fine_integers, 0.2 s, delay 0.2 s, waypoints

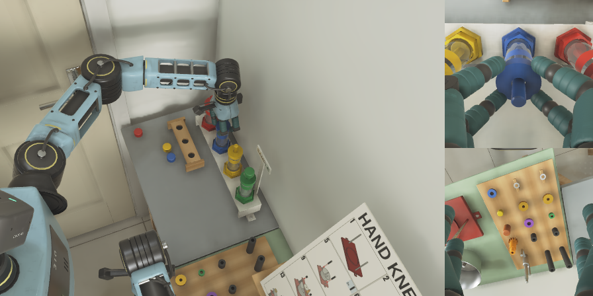R 284 29 282, 0 0 -100, 0 100 0, 112, tips 19 -66 131, 19 66 131, -19 66 131, -19 -66 131. L 485 515 165, 1 1 -100, -30 95 0, 22, tips 19 18 130, 19 -20 131, -19 -20 130, -19 20 131. Base. Camera 359 -248 1308, 9 51 -85, 100 -8 5
28376,2872,28198,-3,-31399,27,11170,1857,-6586,13115,1857,6572,13120,-1857,6572,13120,-1857,-6571,13121,48485,51474,16457,-4791,30964,63,2207,1924,1848,13048,1857,-1979,13102,-1857,-1978,13048,-1857,1987,13065,0,0,0

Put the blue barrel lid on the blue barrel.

28358,2876,28198,-7,-31404,12,11170,1857,-6583,13117,1857,6567,13123,-1857,6567,13123,-1857,-6567,13123,48479,51507,15426,-4798,30946,44,567,1810,418,12507,1857,384,12079,-1857,209,12130,-1857,-226,12125,-17,-64,-4
